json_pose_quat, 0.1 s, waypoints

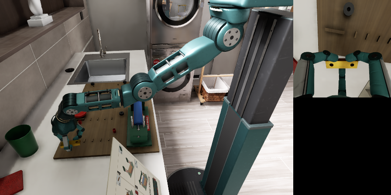R 698 45 67, 0 0 -100, -93 37 0, 27, tips 0 -20 134, 16 9 135, -23 13 137. Base. Camera 408 619 672, -7 -83 -56, -99 10 -2
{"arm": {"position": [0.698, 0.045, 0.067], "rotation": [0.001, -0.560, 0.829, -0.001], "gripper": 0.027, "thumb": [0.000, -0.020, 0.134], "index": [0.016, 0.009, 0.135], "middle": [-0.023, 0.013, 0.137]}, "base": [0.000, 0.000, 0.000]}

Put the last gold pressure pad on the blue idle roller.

{"arm": {"position": [0.699, 0.045, 0.099], "gripper": 0.013, "thumb": [0.000, -0.015, 0.131], "index": [0.006, 0.004, 0.127], "middle": [-0.007, 0.005, 0.127]}}
